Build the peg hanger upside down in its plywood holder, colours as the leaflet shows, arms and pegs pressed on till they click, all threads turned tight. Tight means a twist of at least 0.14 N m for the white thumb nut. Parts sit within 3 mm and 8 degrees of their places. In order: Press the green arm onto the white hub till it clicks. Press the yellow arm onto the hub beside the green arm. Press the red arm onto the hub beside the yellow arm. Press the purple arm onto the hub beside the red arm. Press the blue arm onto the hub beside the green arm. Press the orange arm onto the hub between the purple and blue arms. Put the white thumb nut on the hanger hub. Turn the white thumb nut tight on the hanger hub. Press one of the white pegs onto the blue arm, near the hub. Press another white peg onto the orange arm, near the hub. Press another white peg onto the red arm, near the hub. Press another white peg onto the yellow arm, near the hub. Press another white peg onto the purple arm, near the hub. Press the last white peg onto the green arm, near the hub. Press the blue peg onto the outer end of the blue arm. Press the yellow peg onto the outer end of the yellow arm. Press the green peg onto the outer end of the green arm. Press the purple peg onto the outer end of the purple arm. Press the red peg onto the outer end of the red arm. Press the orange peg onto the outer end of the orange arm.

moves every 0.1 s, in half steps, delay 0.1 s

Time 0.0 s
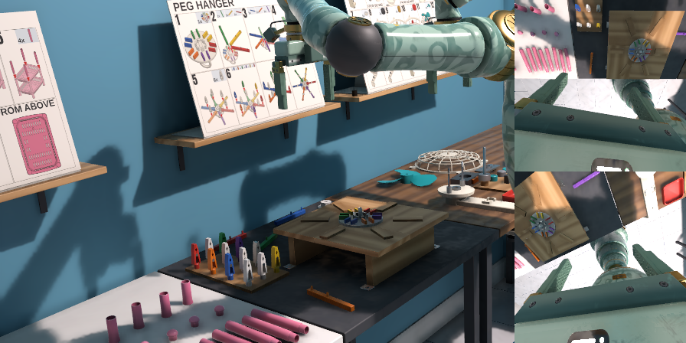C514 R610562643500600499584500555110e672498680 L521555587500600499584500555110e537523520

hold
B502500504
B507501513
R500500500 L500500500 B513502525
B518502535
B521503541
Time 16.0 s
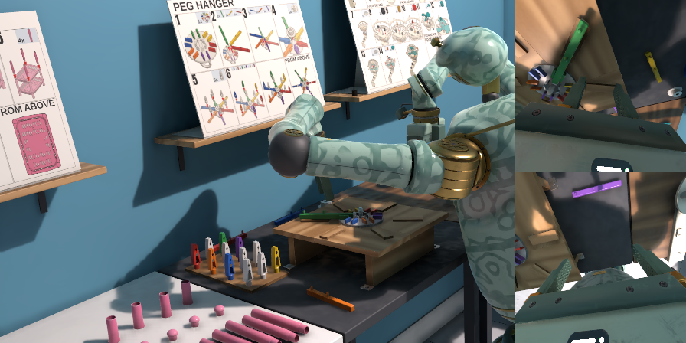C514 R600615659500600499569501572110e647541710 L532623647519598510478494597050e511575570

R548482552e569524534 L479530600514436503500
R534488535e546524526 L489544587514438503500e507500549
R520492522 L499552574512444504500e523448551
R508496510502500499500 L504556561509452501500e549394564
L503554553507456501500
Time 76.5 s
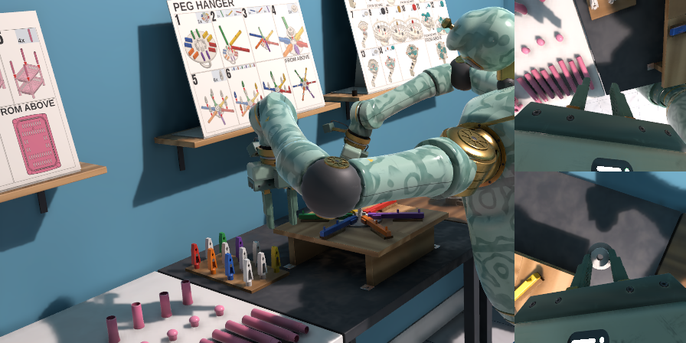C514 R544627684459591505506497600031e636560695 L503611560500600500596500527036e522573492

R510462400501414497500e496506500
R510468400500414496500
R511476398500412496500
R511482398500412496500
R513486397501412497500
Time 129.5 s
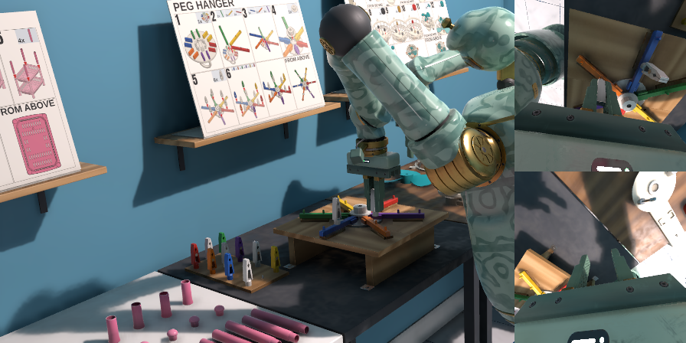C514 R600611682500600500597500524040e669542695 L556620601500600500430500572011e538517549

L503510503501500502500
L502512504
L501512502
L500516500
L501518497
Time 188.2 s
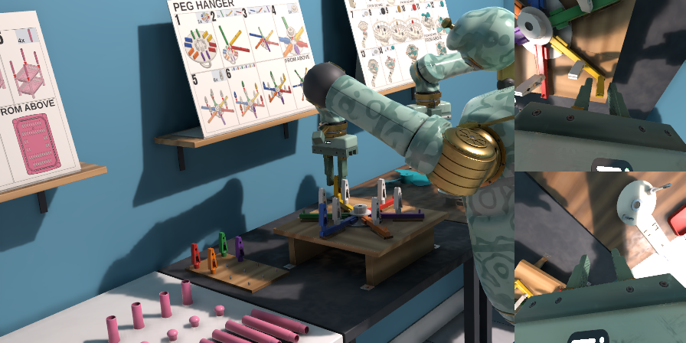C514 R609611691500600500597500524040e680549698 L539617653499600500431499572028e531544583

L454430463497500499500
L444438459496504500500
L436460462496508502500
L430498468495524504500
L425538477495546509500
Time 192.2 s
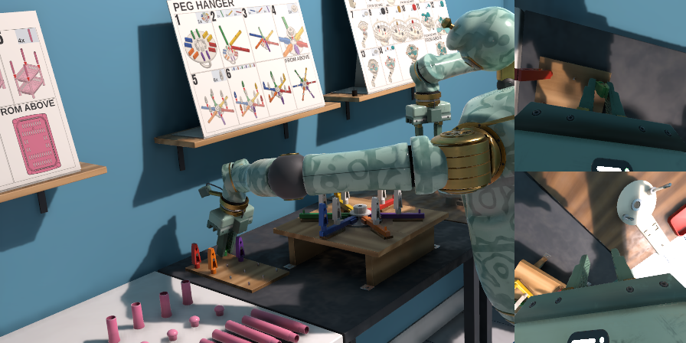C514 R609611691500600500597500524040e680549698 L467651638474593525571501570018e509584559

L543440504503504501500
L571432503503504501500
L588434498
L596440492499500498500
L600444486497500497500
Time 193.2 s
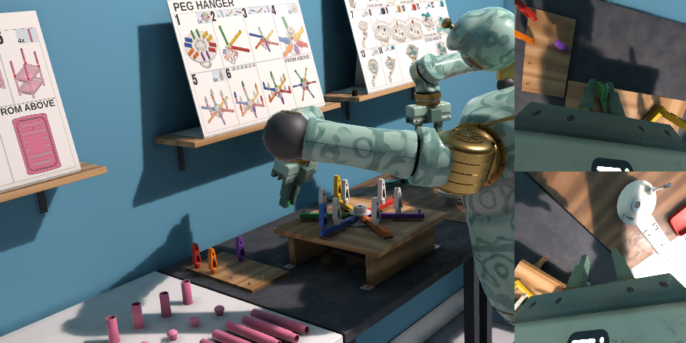C514 R609611691500600500597500524040e680549698 L512622633475593526572500569018e509561549

L538500488497500497500
hold
hold
hold
L506502498504498500500
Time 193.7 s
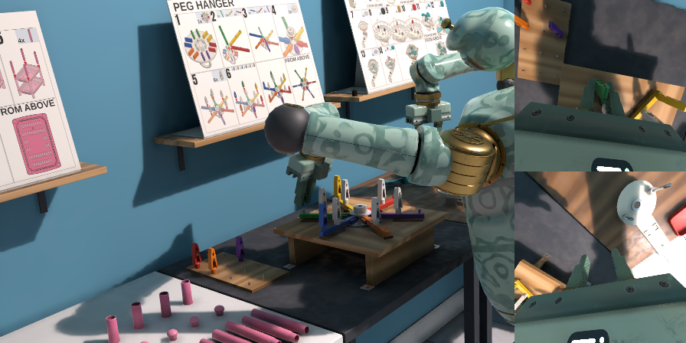C514 R609611691500600500597500524040e680549698 L517622632477594525572500569018e510559549

L507504495507498501500
L505506496
L502508499
L500510500
L500512500
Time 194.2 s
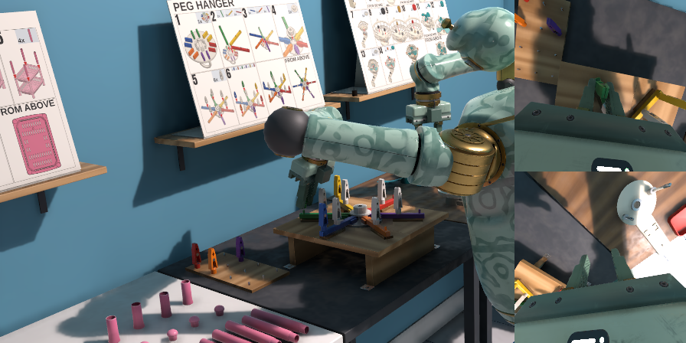C514 R609611691500600500597500524040e680549698 L518624632476593527572498569018e509561548

L499516498
L501516497
L501520497
L499524498
L501518497
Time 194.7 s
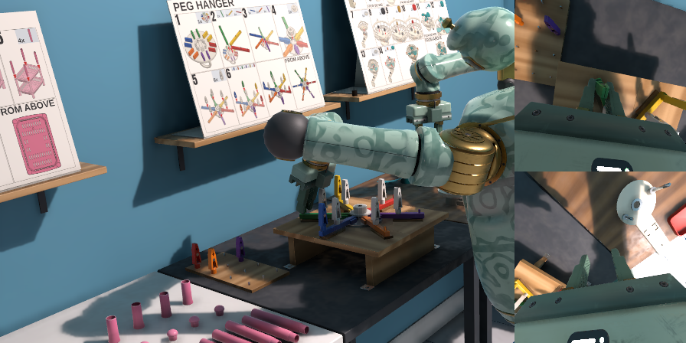C514 R609611691500600500597500524040e680549698 L518627632475593528572498569018e509563548

L501506497
L501496497
L502488499
L502488499
hold
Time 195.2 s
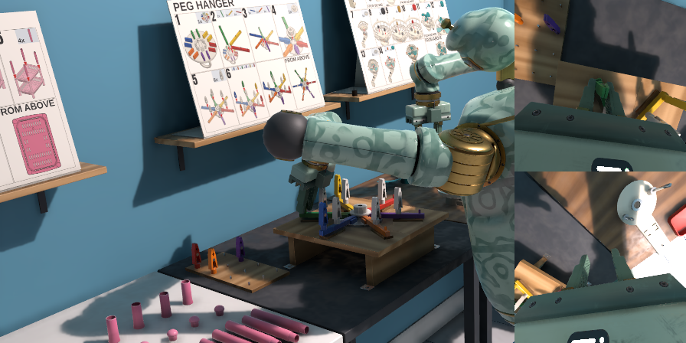C514 R609611691500600500597500524040e680549698 L518626632476593527572498569018e509562548

hold
L500498500
hold
L500504500
L500508500
L500506500
hold
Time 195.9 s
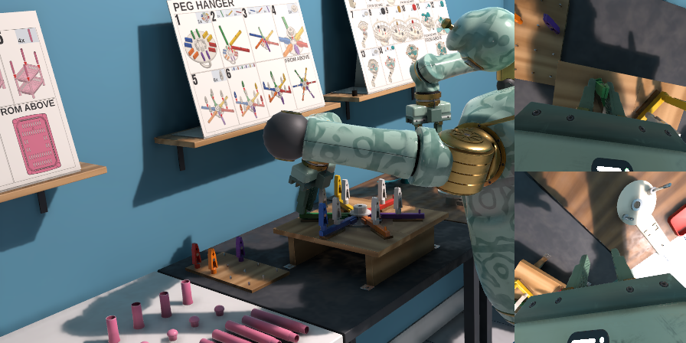C514 R609611691500600500597500524040e680549698 L518627632476593527572498569018e509563548

hold
L501500497500500500510
hold
hold
hold
L500490500
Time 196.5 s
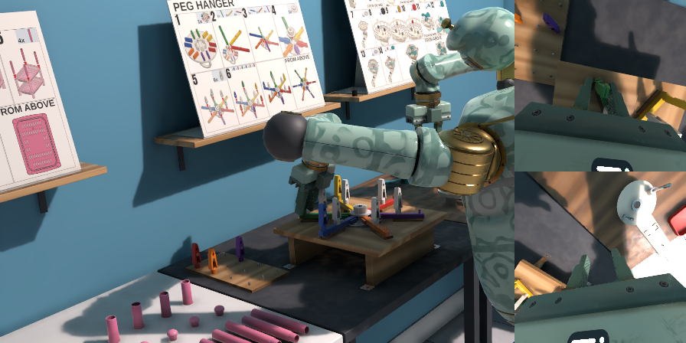C514 R609611691500600500597500524040e680549698 L518627632476593527572498569028e509563548

L502472499
L505454496
L506446493502498499500
L505440491501498497500
L505430487
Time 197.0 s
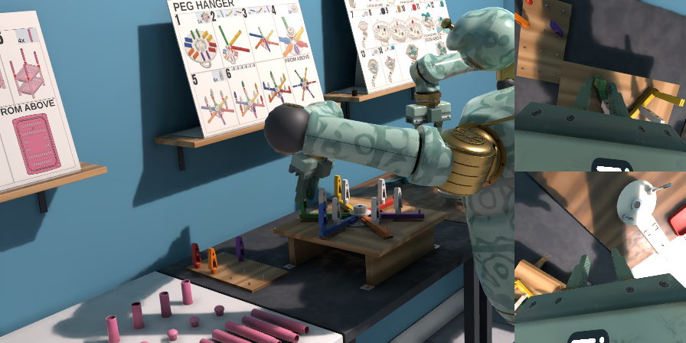C514 R609611691500600500597500524040e680549698 L519617631476593528571497570028e510557546

L500430485501500497500
L488442486501502497500
L469474487498516501500
L450516490496540506500
L438546491493558509500
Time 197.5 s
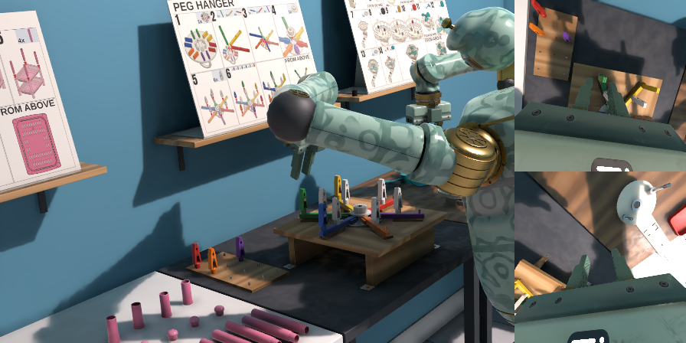C514 R609611691500600500597500524040e680549698 L514605627479593530577497563028e510556539

L432554494494570511500
L433552495495578515500
L436546497498582516500
L436544497500584515500e495542489
L436548497502582516500e497542497
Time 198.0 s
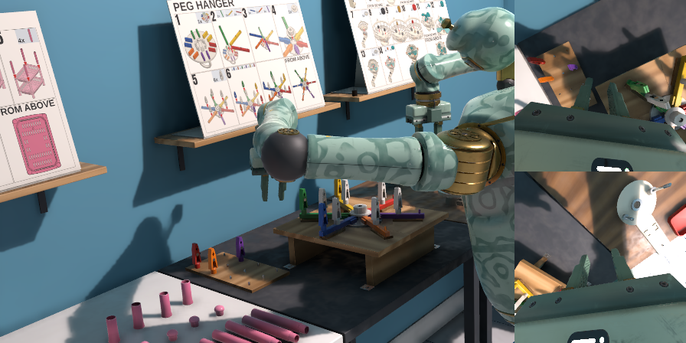C514 R609611691500600500597500524040e680549698 L496619626492593536599510498028e507572534

L436550498504582516500
L436552497506582515500
L440548497507568512500
L449540497506544508500
L465528499503524507500
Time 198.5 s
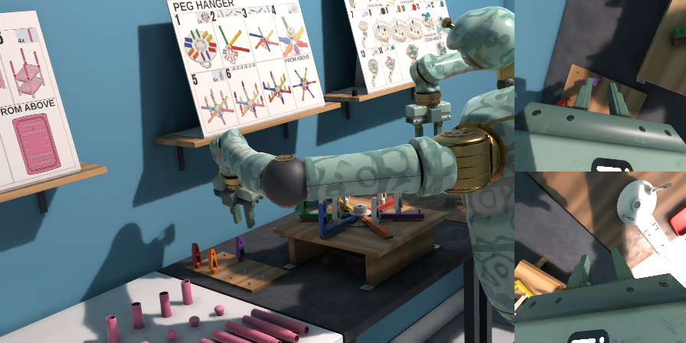C514 R609611691500600500597500524040e680549698 L479633625507592540573522436028e507583538

L485512500502510504500
hold
hold
hold
hold
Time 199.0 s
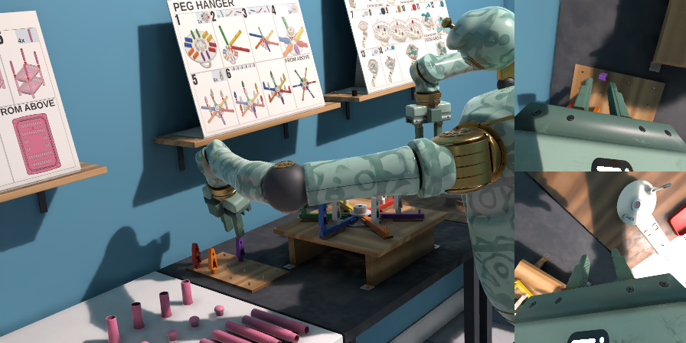C514 R609611691500600500597500524040e680549698 L475635625508591540568524431028e507584539

L502512504497500499511
L503528507496500495500
L503540507492500492500
L505542507490500491500
L509542507488500488500
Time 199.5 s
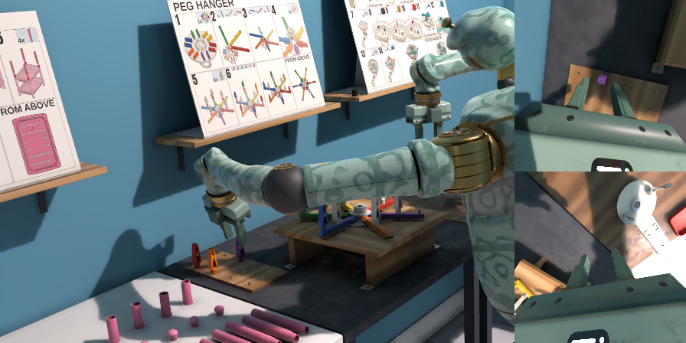C514 R609611691500600500597500524040e680549698 L476642626512593536569518430039e507587544

L509540505486500486500
L504530505486500488500
L503520503489500489500
L503508501492500492500
hold
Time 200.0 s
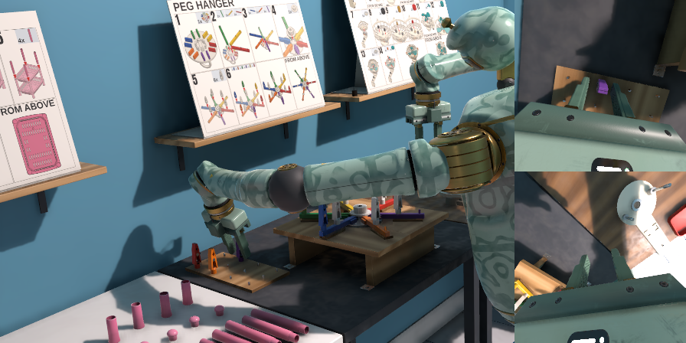C514 R609611691500600500597500524040e680549698 L477651627524594524570501428039e510590558

hold
hold
L500500500500500500461
hold
L502498499
hold
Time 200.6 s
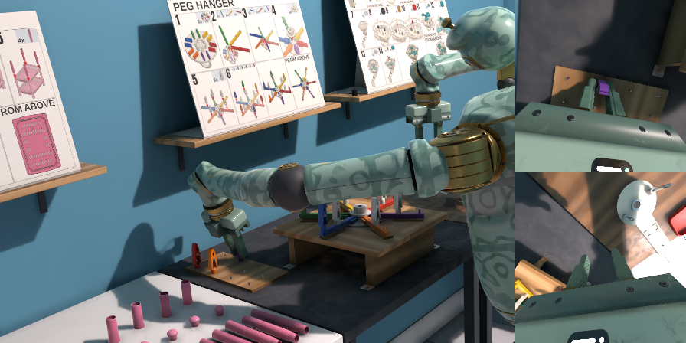C514 R609611691500600500597500524040e680549698 L477651628524594524570501428011e510590558

hold
hold
L503490497501500502500
L506474493
L516462482503498503500e485476450
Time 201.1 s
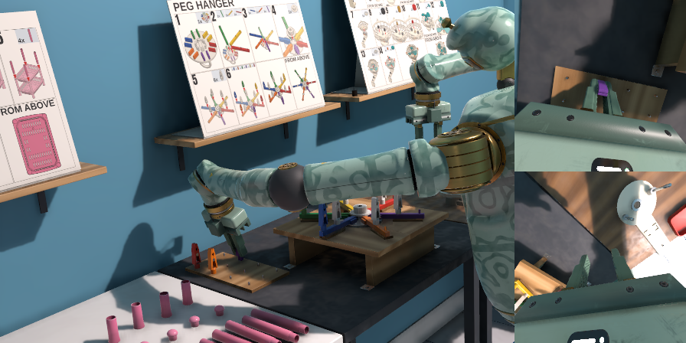C514 R609611691500600500597500524040e680549698 L478648627523594524570502429011e509589556

L535456464509498505500
L553450450509496505500
L566440446508496503500
L576434453503498503500
L577428468
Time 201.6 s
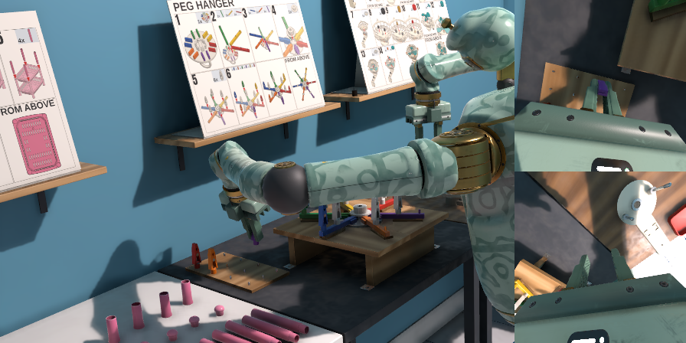C514 R609611691500600500597500524040e680549698 L492634616517593532572510432011e507582529

L579426482495502498500
L586428492491504495500
L591434501493504494500
L598444507496502495500
L603454509496502495500e501464517
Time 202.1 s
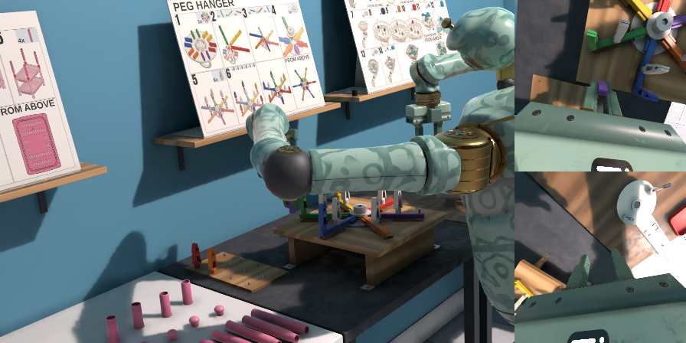C514 R609611691500600500597500524040e680549698 L516615615520594528571506430011e508573527

L608464505496502495500
L610472498496502495500
L609480487
L609488476497502497500
L611498469496504495500
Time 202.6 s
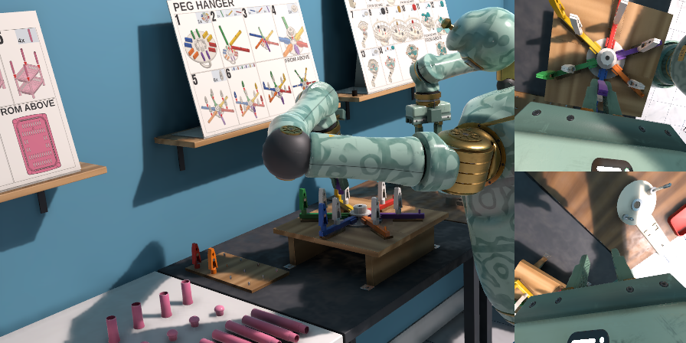C514 R609611691500600500597500524040e680549698 L545609613522594525571502429011e508565531

L611506469494504496500
L610512473494504496500
L607522486
L601532503
L584538519502500499500
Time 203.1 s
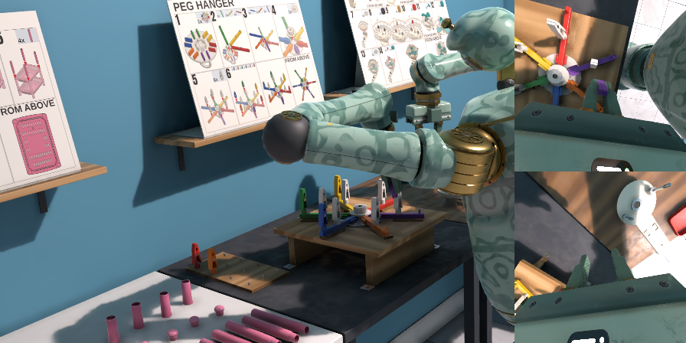C514 R609611691500600500597500524040e680549698 L574614608525595521569498428011e509561545

L558538530504498500500
L535528527506498500500
L516512513
hold
hold
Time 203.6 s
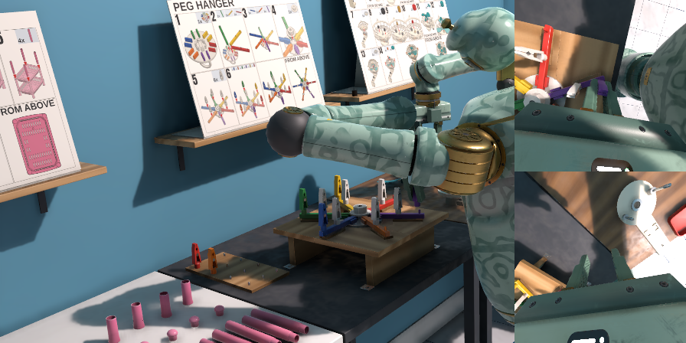C514 R609611691500600500597500524040e680549698 L583619613525594524570500428011e511562557

L501500502
L502500504
L506502504502502499500
L506504504504502498500
L503506503
L503508501
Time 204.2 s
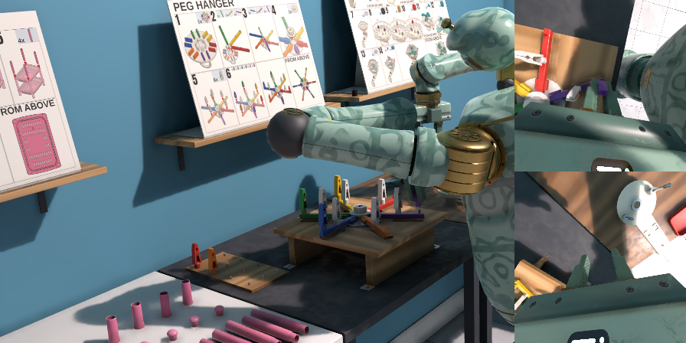C514 R609611691500600500597500524040e680549698 L584620614526593525569500427011e510564558

L502512499
L499514498
L499516498
L499518498
L497522499
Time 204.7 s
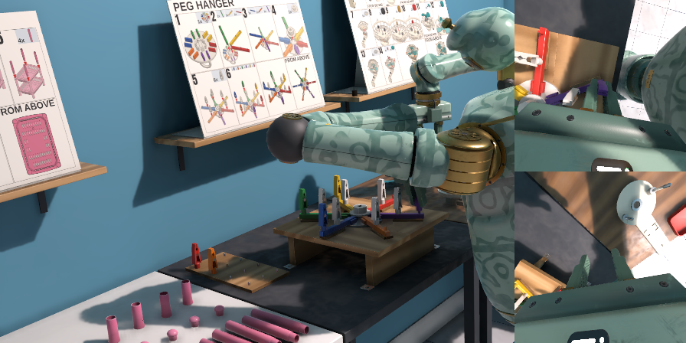C514 R609611691500600500597500524040e680549698 L584623614526593526569500427011e510567558

L497520499
L497508499
L497500499
L497490499
L497486499
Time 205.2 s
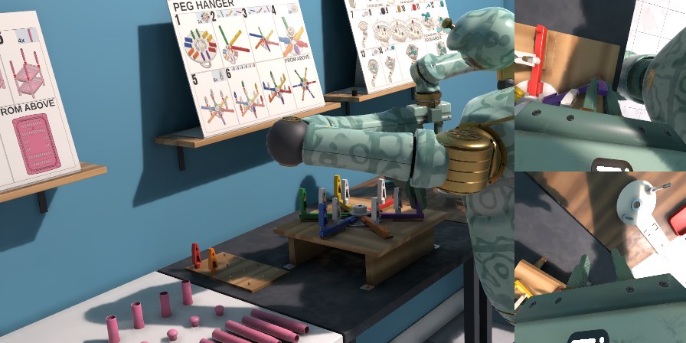C514 R609611691500600500597500524040e680549698 L584624614527593525569500427011e510567558

hold
L500496500
hold
hold
L500504500
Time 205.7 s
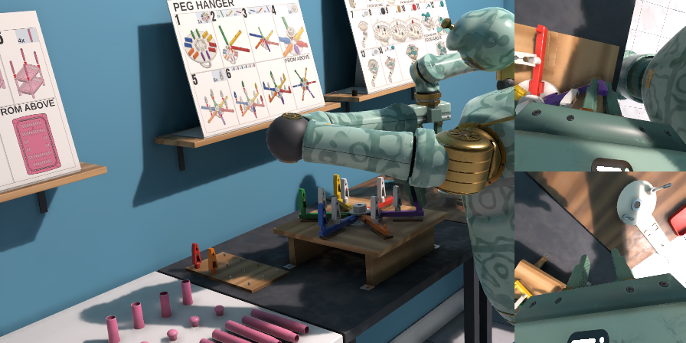C514 R609611691500600500597500524040e680549698 L584623614526593525569500427011e510566559

L500510500
hold
L497502499
hold
hold
